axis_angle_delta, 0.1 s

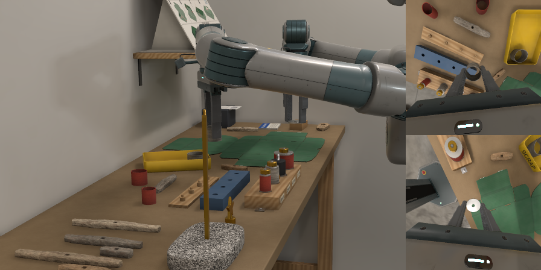R 407 -139 943, 0 0 -100, 88 -48 0, 42. L 585 123 943, -1 0 -100, 55 -83 -1, 44. Base. Camera 47 1859 1290, 31 -93 -19, -95 -31 -2

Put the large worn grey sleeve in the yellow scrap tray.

right position: 0.0 0.0 0.0; rotation: 0.99 0.11 0.03 0.1; gripper: 3.2
left position: 5.9 -5.8 -0.4; rotation: 0.16 -0.73 -0.66 1.2; gripper: 4.3
base: 0.0 0.0 0.0
